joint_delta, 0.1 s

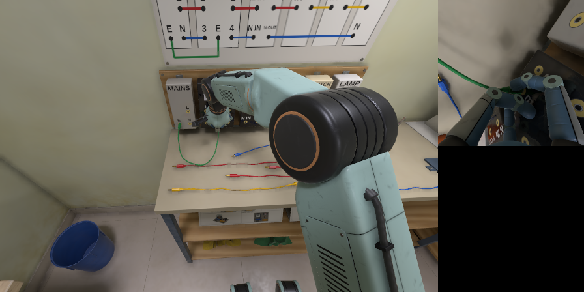R joints -19 28 73 -16 47 30, 639 179 64, 39 -2 -92, 92 -5 39, 18, tips 0 28 100, 11 1 128, -11 2 128. Torso joints 106. Base. Camera 75 205 535, 70 -4 -72, -6 -100 0

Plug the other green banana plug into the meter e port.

R498495508495493507485t500500500i485501491m515501490 B500500500
